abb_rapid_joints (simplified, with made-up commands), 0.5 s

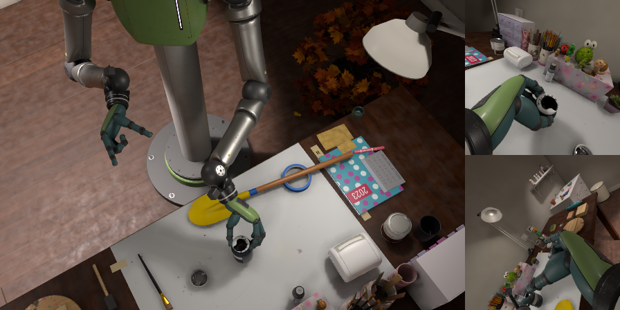R joints 9 17 -38 132 -26 -57 126, 503 -26 329, 66 75 -11, 75 -66 -4, 72, tips 15 -12 123, 15 105 124, 6 44 75, -10 40 66, -21 39 60. L joints 23 13 -22 83 -32 -71 127, 676 282 102, 75 -5 -66, -8 -100 -1, 46, tips 15 -13 124, 21 -71 125, 4 -78 125, -13 -72 122, -27 -71 109. Camera 1053 317 1387, -46 -6 -89, -8 100 -3
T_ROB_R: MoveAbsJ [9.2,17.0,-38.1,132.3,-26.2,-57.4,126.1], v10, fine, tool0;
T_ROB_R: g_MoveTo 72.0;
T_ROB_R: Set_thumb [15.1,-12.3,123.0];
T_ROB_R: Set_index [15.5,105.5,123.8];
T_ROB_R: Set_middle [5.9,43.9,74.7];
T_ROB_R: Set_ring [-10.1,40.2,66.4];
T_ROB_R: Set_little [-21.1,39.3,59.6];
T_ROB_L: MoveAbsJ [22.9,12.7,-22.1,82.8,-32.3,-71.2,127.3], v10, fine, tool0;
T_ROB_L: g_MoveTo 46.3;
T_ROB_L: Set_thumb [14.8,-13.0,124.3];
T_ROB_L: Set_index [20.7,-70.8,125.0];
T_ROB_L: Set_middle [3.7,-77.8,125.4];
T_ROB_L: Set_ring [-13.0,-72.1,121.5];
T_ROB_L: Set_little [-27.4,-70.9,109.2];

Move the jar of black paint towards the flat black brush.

T_ROB_R: MoveAbsJ [9.2,17.0,-38.1,132.2,-26.2,-57.4,126.1], v10, fine, tool0;
T_ROB_R: g_MoveTo 71.5;
T_ROB_R: Set_thumb [14.9,-12.0,123.1];
T_ROB_R: Set_index [15.7,105.6,124.2];
T_ROB_R: Set_middle [5.8,43.0,75.2];
T_ROB_R: Set_ring [-10.2,40.2,66.6];
T_ROB_R: Set_little [-20.8,39.3,59.6];
T_ROB_L: MoveAbsJ [22.9,11.9,-23.0,80.0,-33.5,-69.6,129.5], v40, fine, tool0;
T_ROB_L: g_MoveTo 32.6;
T_ROB_L: Set_thumb [14.8,-14.6,124.3];
T_ROB_L: Set_index [20.8,-70.5,125.0];
T_ROB_L: Set_middle [3.8,-77.4,125.4];
T_ROB_L: Set_little [-27.3,-71.6,109.2];
